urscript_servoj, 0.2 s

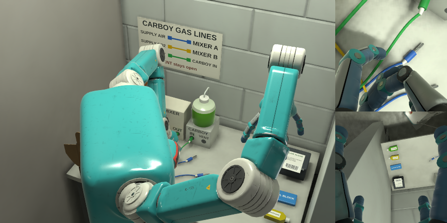R joints 127 63 -75 86 131 -116 -28, 363 -211 708, 0 0 -100, 0 100 0, 126, tips 0 -73 123, 72 0 123, 0 72 123, -72 0 123. L joints 46 75 -119 126 -1 -65 -35, 233 439 75, 37 27 -89, 72 52 46, 0, tips 0 -23 79, 18 0 123, 0 6 96, -18 0 123. Torso joints 628. Base. Camera -12 -948 1426, 12 77 -63, 99 -16 -2
servoj([2.2177, 1.0914, -1.3086, 1.5035, 2.2809, -2.0186, -0.4962]) # right
rq_move(0) # right
set_thumb([0.000, -0.073, 0.123]) # right
set_index([0.072, 0.000, 0.123]) # right
set_middle([0.000, 0.072, 0.123]) # right
set_ring([-0.072, 0.000, 0.123]) # right
servoj([0.7983, 1.3078, -2.0738, 2.1941, -0.0207, -1.1304, -0.6145]) # left
rq_move(255) # left
set_thumb([0.000, -0.023, 0.079]) # left
set_index([0.018, 0.000, 0.123]) # left
set_middle([0.000, 0.006, 0.096]) # left
set_ring([-0.018, 0.000, 0.123]) # left
set_torso([0.628])
set_base([0.000, 0.000, 0.0000])

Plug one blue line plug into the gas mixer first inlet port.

servoj([0.8258, 1.2231, -2.0590, 2.1311, 0.0141, -1.1127, -0.6720]) # left
set_thumb([0.000, -0.023, 0.085]) # left
set_middle([0.000, 0.014, 0.084]) # left
